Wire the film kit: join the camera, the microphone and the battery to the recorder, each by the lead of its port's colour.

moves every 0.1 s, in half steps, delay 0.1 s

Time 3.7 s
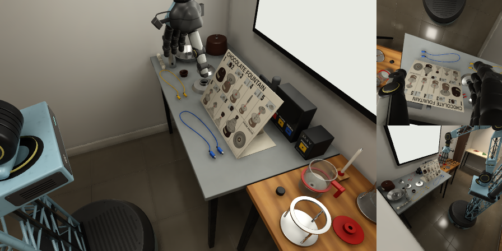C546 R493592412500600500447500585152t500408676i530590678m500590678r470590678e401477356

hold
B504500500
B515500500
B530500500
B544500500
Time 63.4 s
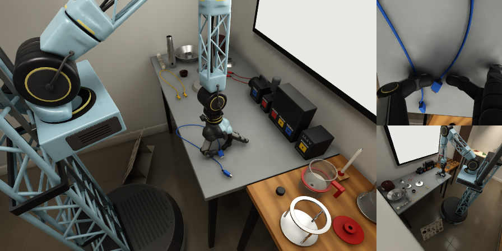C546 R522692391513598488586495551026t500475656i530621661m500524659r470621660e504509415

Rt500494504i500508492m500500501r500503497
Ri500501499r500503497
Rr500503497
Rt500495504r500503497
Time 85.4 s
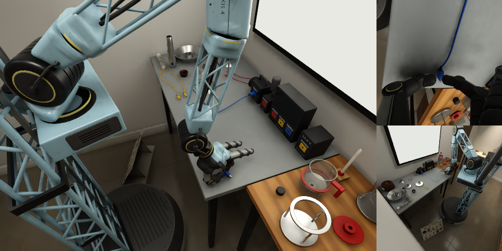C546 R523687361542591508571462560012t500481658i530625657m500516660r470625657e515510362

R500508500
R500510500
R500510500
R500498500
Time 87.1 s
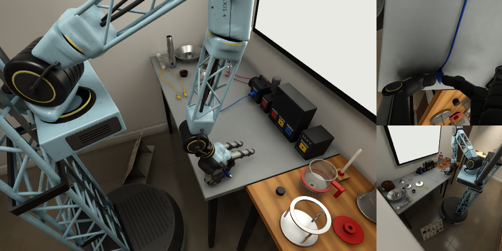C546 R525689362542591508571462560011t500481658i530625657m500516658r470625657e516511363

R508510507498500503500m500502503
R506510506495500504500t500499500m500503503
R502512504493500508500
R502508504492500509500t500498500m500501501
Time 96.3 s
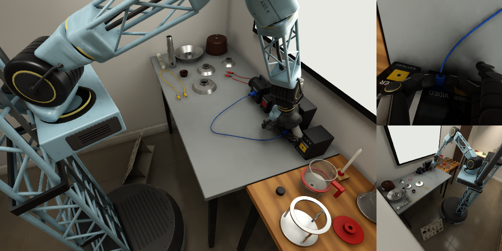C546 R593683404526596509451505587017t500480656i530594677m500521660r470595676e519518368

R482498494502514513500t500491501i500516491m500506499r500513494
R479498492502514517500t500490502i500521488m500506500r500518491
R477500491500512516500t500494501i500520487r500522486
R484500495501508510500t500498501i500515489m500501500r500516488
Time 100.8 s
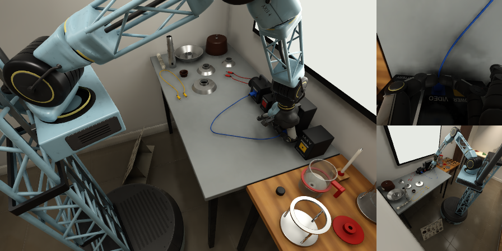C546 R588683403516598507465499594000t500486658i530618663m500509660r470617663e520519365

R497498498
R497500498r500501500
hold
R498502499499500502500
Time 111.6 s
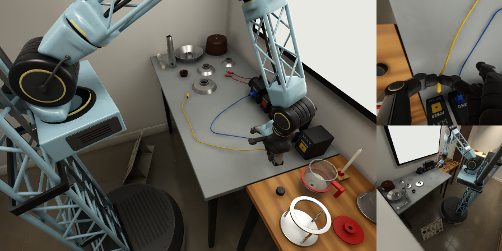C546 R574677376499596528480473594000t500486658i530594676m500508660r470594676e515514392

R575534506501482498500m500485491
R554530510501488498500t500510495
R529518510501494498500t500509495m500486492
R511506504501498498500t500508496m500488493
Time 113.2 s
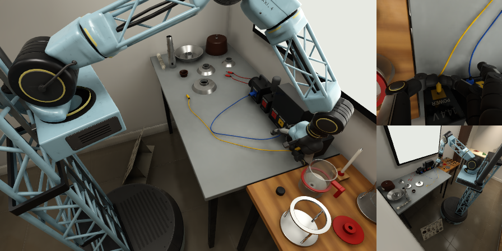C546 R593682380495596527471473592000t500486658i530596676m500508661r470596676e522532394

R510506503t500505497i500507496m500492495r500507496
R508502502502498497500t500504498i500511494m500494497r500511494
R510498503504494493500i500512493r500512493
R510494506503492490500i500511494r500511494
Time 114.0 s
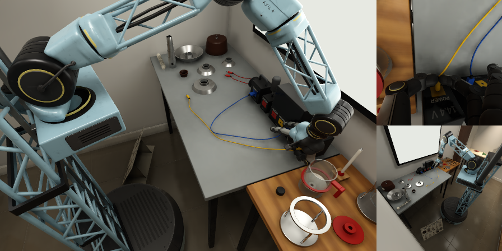C546 R595683381499596529465472590000t500485659i530614666m500509661r470614665e522532392

R521494512t500507496m500490494
R517496510m500489494
Rm500488493
Rt500508495m500487492
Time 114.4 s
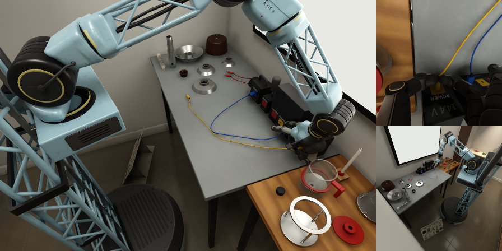C546 R596682382499595530465472589001t500485659i530614665m500509661r470614666e522532392

Rt500509495i500499501r500499500
hold
R512498507t500510494i500498501m500485491r500499501
R508498507
R502498504i500498501m500484490r500498501
R497498501
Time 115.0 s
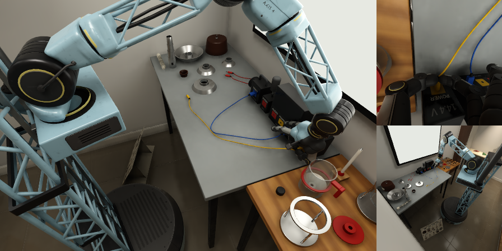C546 R596682382500596530465472589000t500485659i530612666m500509661r470614666e522532392

R496500500t500511493i500499501m500482489r500498501
hold
Rt500512493i500498501m500481488r500499501
hold
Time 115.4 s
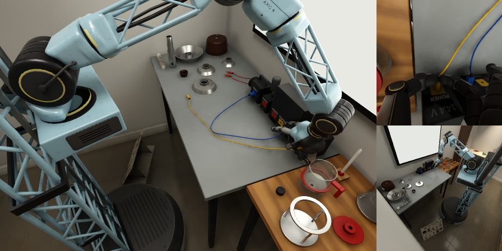C546 R596682382499596530465472589000t500485659i530610668m500509661r470611667e522531392

Rt500513492i500498501m500480487r500498502
Rm500480486
Rt500509494i500504498m500486490r500502499
Rt500501497i500508495m500499496r500509493
Rt500496499i500511492m500508499r500512491
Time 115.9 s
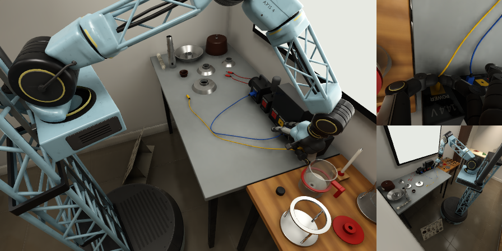C546 R596682382499596530465472589001t500485658i530615665m500509660r470615665e522532392

Rt500495499i500511491m500510499r500512490
R497498501t500495500m500510500r500507494
Ri500505496m500505500
Rt500499500m500501500
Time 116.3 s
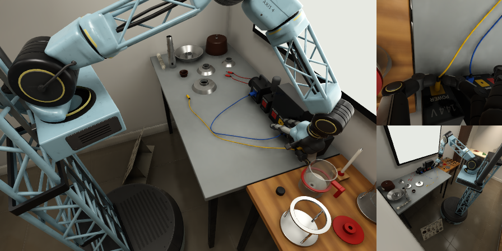C546 R595682382499596530465472589015t500480658i530624657m500519660r470624657e522531392

R497498501m500499500
R488486500
R478470501t500499500m500501500
R468450512500498500500m500501500
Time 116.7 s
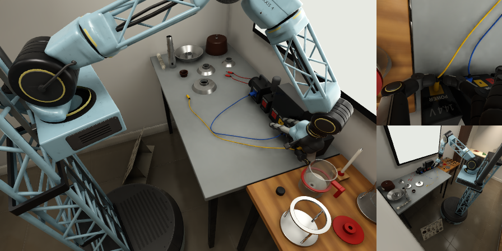C546 R593680382499596530465472589015t500480658i530625657m500518660r470624657e521528393

R458442529498492499500
R442458552497482498500e465438533
R430484570496470500500e467454541
R422504580496464500500e469466547
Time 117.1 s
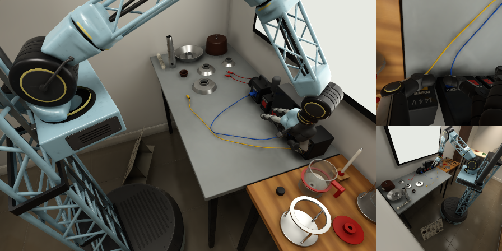C546 R580672393497596527452475584016t500479658i530625657m500519660r470624657e514516398

R422508584496462500500e468472551
R420508583495462497500
R421506581495462497500
R421508581495464497500
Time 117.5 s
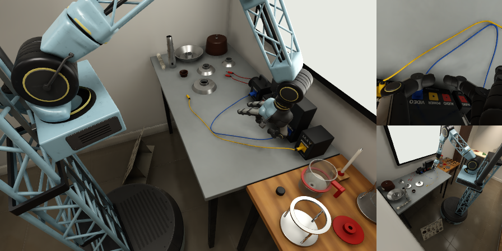C546 R564673409492597523431479569016t500479658i530625657m500519660r470624657e507510409

R419508580497464498500
R419508580497464498500e465478545
R422506580498462496500
R421508581496462495500
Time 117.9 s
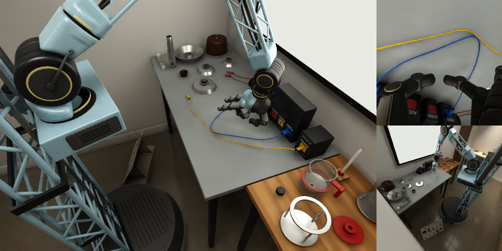C546 R550675423490598519417482552016t500479658i530625657m500519660r470624657e500506418

R421506581496464495500
R420506583498464496500
R420506579498464496500e462488543
R420508579498464496500
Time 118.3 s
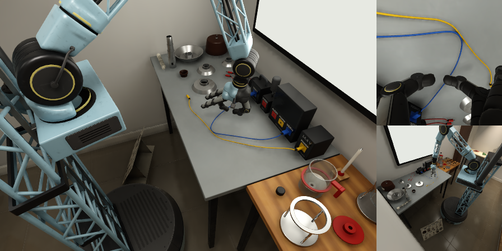C546 R534676440489598514405486529016t500479658i530625657m500519660r470624657e492503428

R422508580499464495500
R419508580499462495500
R420506579500462496500
R419506580500464496500
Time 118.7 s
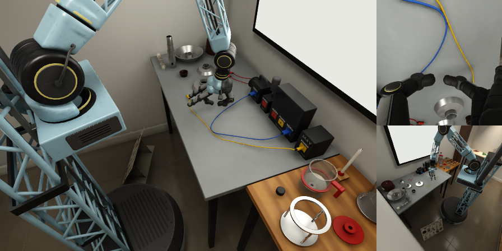C546 R518678456490599510401490503016t500479658i530625657m500519660r470624657e483501438

R422508580500464496500e453498545
R419508580500464496500e451500545
R420508579500464496500e448502546
R424506576501464494500e448502546
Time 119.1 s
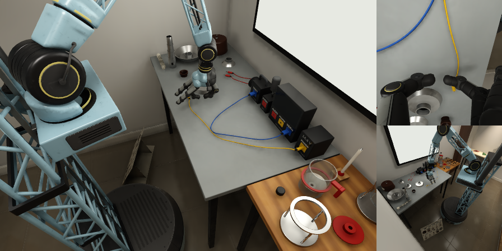C546 R502680472491599507403493478016t500479658i530625657m500519660r470624657e472501448

R429506572501466494500e450504543
R441506558502474497500
R453504545501480498500
R474502524501488498500
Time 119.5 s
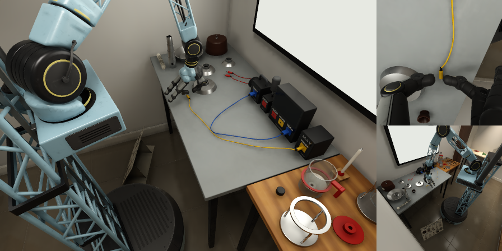C546 R488681485493600506409496458016t500479658i530625657m500519660r470624657e463502455

hold
R500500500
hold
hold
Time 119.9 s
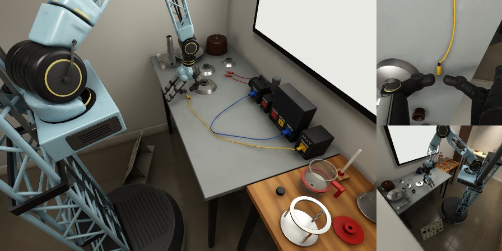C546 R488681485493600506410497457016t500479658i530625657m500519660r470624657e462502456

R505520491
R510540483500498500500
R509550480
R504544489
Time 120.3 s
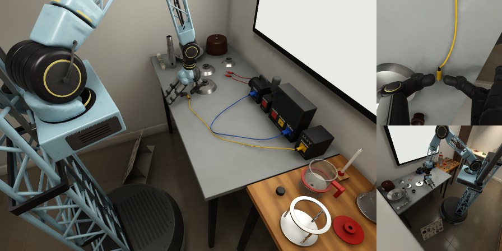C546 R489687483493600506410496457016t500479658i530625657m500519660r470624657e467507456

R500536496
R501528498
R503514499
Rt500499501
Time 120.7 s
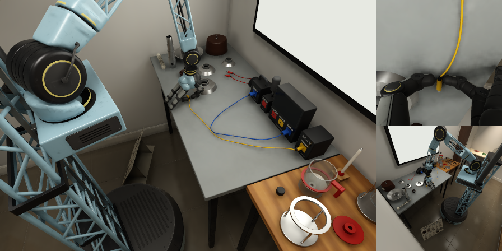C546 R489693483493600506410497457015t500480657i530625657m500519660r470624657e471511457

Rt500500501m500499500
Rt500504501m500496500
hold
Rm500496501
Rt500503501m500496501
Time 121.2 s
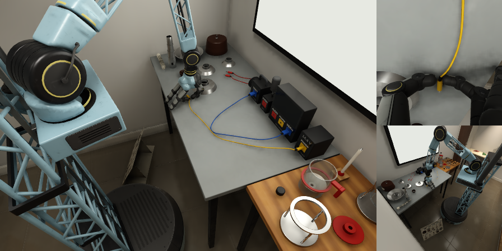C546 R490693482494600507410497457008t500483657i530625657m500515659r470624657e471511457

Rm500496501
Rt500503501m500496501
Rt500499500i500499501m500498499
Rt500503498i500494505m500493496r500495505
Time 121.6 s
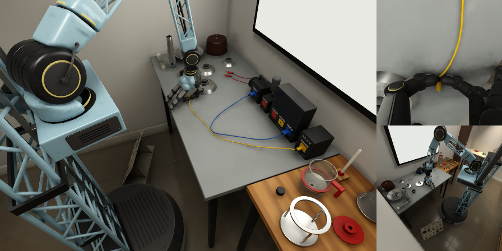C546 R490693482494600507410497457004t500485657i530625657m500512660r470624657e471511457

Rt500507496i500493506m500487493r500493506
R498502499t500508496i500493506m500487492r500493506
R497492498i500492506m500488493r500492506
R498482499i500492506m500488493r500492506
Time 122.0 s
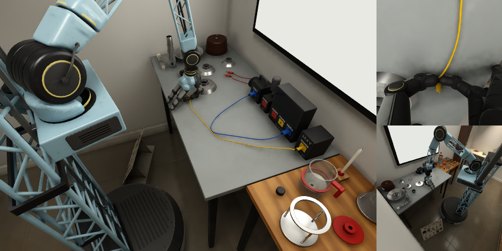C546 R489692482493600506410497457001t500486656i530618662m500510659r470617664e471511457

R500468500t500506498i500492506m500490495r500492506
R501458498t500504499i500492505m500493497r500492505
R500454500t500503499i500492505m500495497r500492505
R498460499i500492505m500494497r500494504
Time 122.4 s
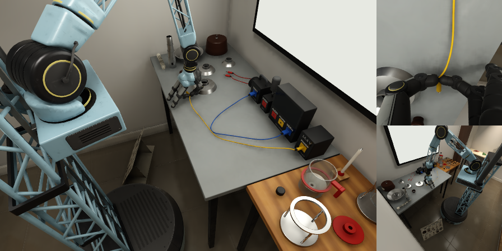C546 R489685482493600507410497457001t500486657i530608669m500510660r470607671e467505455

R500476500i500492505r500493504
Ri500492504r500495502
Rr500498501
Ri500496502r500498501
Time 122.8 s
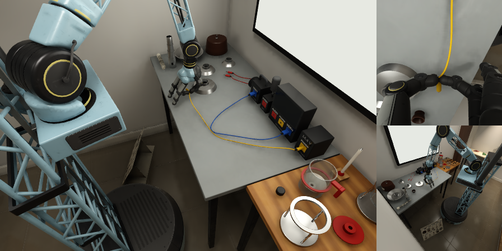C546 R489682482493600506410497457001t500486657i530598675m500511660r470601674e465502455

Ri500496502r500496502
R510496490500506500500r500497501
R531492474500518500500e526492476
R553486456501528498500r500498501e535488463
R567482448501536498500
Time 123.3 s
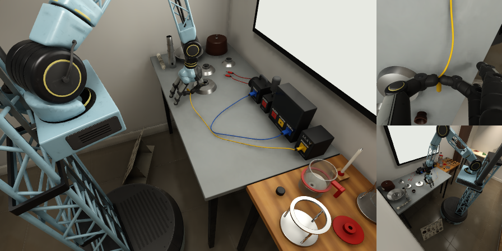C546 R495681478494600507406497466001t500486657i530595676m500511660r470597675e468501451

R571482444501538498500t500504498m500492496r500497501
R571482444501540498500t500505497m500491495
R572484440499540497500t500506497m500490494
R568484438499540497500t500507496m500488493
